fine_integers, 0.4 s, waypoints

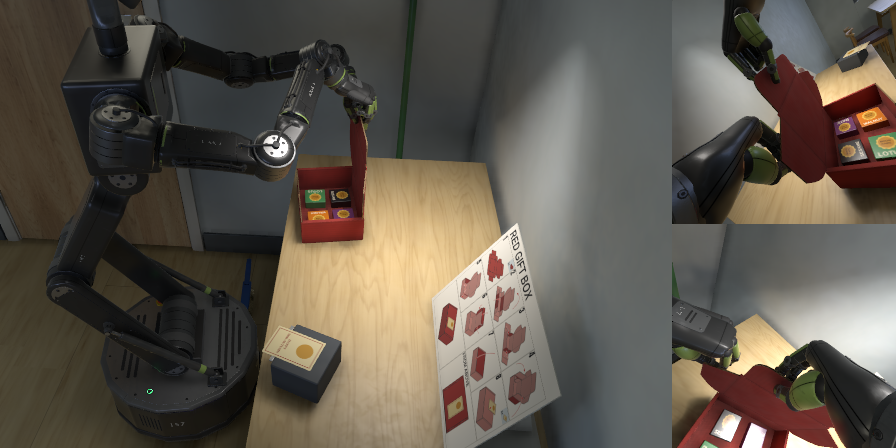R 583 51 1058, 5 2 -100, 100 0 5, 0, tips 16 39 124, 28 50 125, 5 51 123, -10 40 63, -21 40 56. L 599 152 957, 13 -35 -93, -35 86 -37, 0, tips 15 -41 124, 24 -50 125, 6 -50 125, -10 -41 60, -21 -40 54. Base. Camera 360 -1264 1888, 9 74 -67, 99 -11 2
58317,5069,105829,22090,22047,800,0,1586,3916,12394,2780,5045,12473,516,5115,12314,-986,4021,6254,-2086,3991,5628,59891,15216,95746,-5754,29721,-5756,0,1512,-4124,12395,2396,-4988,12507,585,-4973,12486,-964,-4091,6018,-2147,-4037,5448,0,0,0

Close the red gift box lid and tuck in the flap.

58288,5129,104450,22090,22097,599,0,1899,6860,10882,2009,3755,11889,498,4041,11708,-986,4021,5954,-2086,3991,5428,55264,14453,95692,-6787,29367,-5697,49,1720,-6231,11492,2091,-3937,12121,485,-3974,11986,-973,-4106,6026,-2047,-4036,5448,-3,4,4
